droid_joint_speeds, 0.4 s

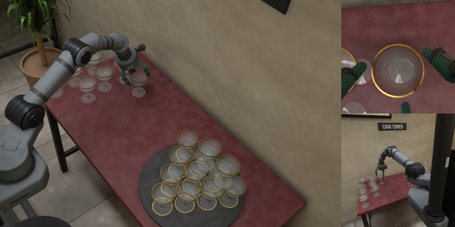R joints -40 27 61 58 -14 43 145, 778 227 128, 41 6 -91, 59 -78 21, 102. Torso joints 712. Base. Camera -74 -862 1416, 48 46 -75, 76 -65 8

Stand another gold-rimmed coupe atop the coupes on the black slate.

[0.06, -0.07, 0.16, -0.16, -0.01, -0.01, 0.02, 0.20, 0.000, 0.000, 0.000, 0.000]
